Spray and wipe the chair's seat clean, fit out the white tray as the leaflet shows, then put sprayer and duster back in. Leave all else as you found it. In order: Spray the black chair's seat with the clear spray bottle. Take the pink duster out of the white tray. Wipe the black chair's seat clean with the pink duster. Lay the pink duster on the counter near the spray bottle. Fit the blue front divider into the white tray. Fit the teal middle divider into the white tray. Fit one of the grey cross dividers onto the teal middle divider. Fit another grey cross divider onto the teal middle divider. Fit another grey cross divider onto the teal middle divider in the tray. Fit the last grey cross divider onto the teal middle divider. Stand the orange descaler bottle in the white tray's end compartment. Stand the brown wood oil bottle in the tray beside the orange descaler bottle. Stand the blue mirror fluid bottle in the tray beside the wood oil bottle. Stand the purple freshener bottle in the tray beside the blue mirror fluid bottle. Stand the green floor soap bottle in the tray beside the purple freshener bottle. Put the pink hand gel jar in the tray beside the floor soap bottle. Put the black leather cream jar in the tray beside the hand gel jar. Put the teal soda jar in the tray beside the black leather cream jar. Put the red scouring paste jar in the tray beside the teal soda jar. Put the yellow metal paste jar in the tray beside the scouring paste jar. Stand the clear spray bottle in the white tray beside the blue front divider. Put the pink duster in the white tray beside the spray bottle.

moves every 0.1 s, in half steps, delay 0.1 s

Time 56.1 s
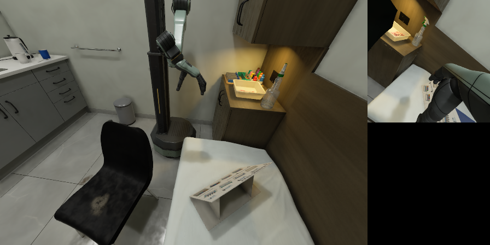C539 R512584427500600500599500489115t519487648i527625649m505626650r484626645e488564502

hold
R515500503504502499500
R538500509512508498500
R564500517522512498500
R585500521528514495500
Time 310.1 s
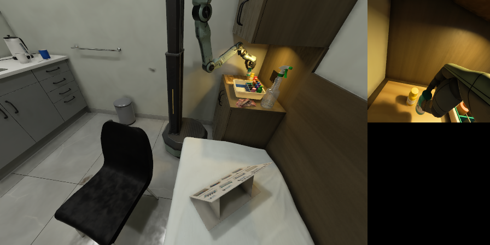C539 R673603610528594517587483453013t519534649i520578650m508554576r487552568e560594580

R467490386498528502500
R468492386498526502500
R470496385500526502500
R474496385500526500500
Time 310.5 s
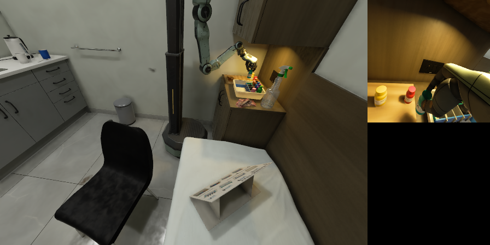C539 R666601585530595511576484437013t519534649i520578650m508554576r487552568e553596573

R476498384500524498500
R476500384500522498500
R481502388500520498500
R482504393500518498500
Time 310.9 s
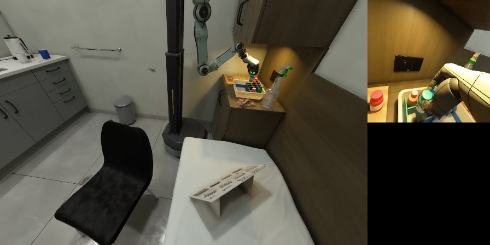C539 R660601560533594507563484424013t519534649i520578650m508554576r487552568e547597568

R487506417500514498500
R491508443497508496500
R496520470498504498500
R498528490
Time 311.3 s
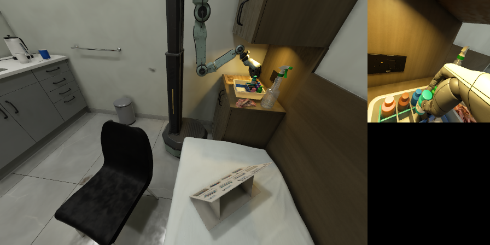C539 R658603544535594505557483419013t519534649i520578650m508554576r487552568e543598566

R500520498
hold
hold
hold
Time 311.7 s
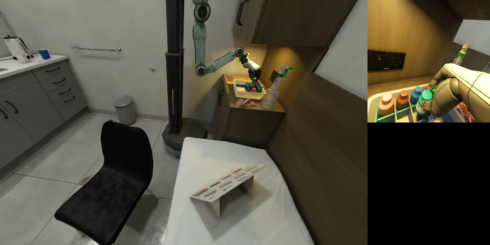C539 R658606543535594504556483419013t519534649i520578650m508554576r487552568e541598566

R498504502502500502500
R496510503507500503500
R498524500505500503500
R500538500
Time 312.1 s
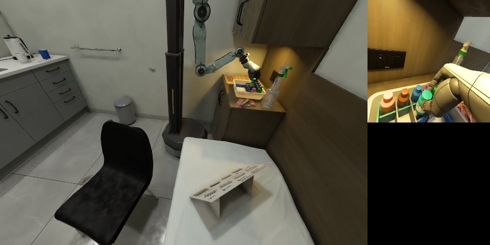C539 R658608544533594507557486419013t519534649i520578650m508554576r487552568e541598566

R500544500
R500542500
R500538500t503516496i502487497
R498532500
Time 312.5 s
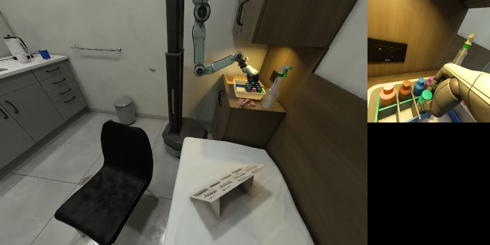C539 R658617544533594507557486419013t519534649i520578650m508554576r487552568e538598566

R500516500
R500504500
hold
hold
Rt502511497i502489497
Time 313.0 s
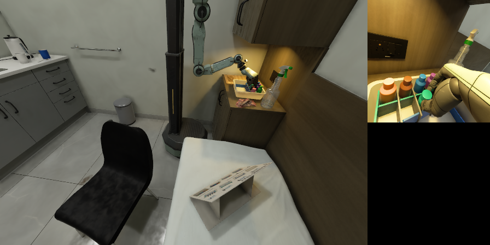C539 R657620544533594507557486419013t520535649i520579650m508554576r487552568e536598566

Rt500504499i500496499
R498500502t500499500i500501500
hold
R500500500t500499500i500501500
R500496500i500501500
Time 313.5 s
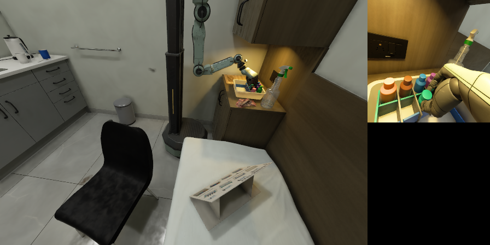C539 R657620544533594507557486419015t520533649i520581650m508554576r487552568e536598566

R500474500t500497500i499503500
R502452500t500493500i499506500m500499504r500498503
R503444504t500491500i499508500m500499508r500499506
R506448509i500505500m500498509r500499506
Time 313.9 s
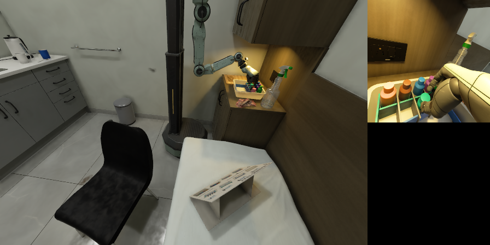C539 R657615544533594507557486419020t519530649i520584650m508553577r487552568e538598566

R515456524500496500500m500500507r500499507
R526464540500492500500m500500505r500498505
R538472562500488500500m500501504r500498505
R550478580500484500500
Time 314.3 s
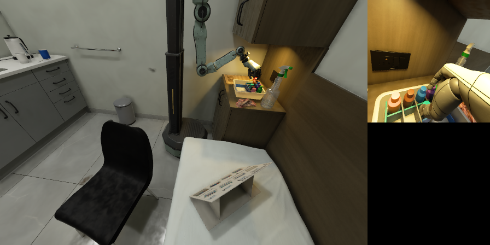C539 R660605549533594508559486420028t519524649i520589650m508552587r487549577e545598566

R556482591498482498500
R556490595498482498500
R558496595500482498500
R558502593502482498500
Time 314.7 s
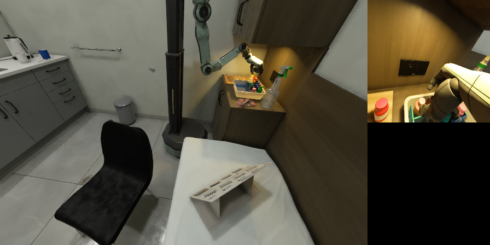C539 R672601568532594510568484429029t519523649i520589650m508553589r487548579e556596570

R551510586502484498500
R542518572500486498500
R532526551500490498500
R520532531502494498500
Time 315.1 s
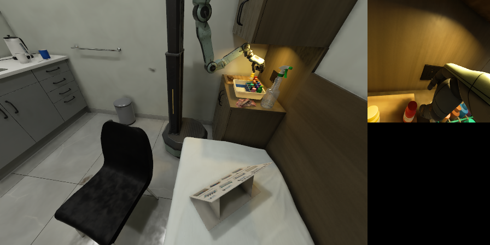C539 R684603587532594513576483437029t519523649i520589650m508553589r487548580e565593575

R509542515
R501546504
R498530500500498500500
hold
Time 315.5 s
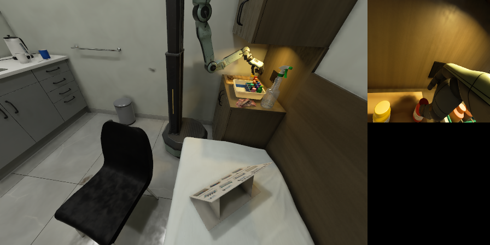C539 R686612592532594515578483439029t519523649i520589650m508553589r487548580e564593576

hold
R500510498t500502500i500498500
R498522498t500505500i500495500
R498526498t500505500i500495500
